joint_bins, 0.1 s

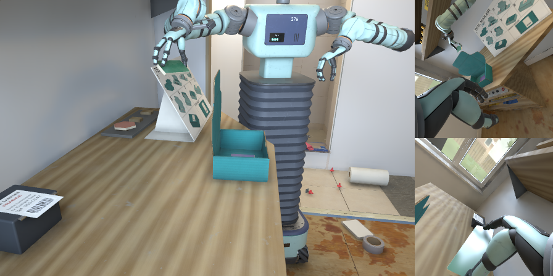R joints 49 70 -27 82 66 -88 82, 591 -508 298, 20 -8 -98, 76 -62 20, 81, tips 13 -20 99, 18 86 105, 3 99 103. L joints 59 53 -53 124 85 -72 27, 408 54 221, 17 0 -98, -33 94 -6, 36, tips 13 -15 105, 18 -64 105, 4 -64 105. Torso joints 345. Base. Camera 1513 -504 416, -93 10 -35, 10 99 0

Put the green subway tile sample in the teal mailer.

136 121 125 129 128 118 133 255 128 128 128 128 128 128 128 128 128 128 128 128 128 128 128 128 114 128 128 128 128 128 128 128 128 128 128 128 128 128
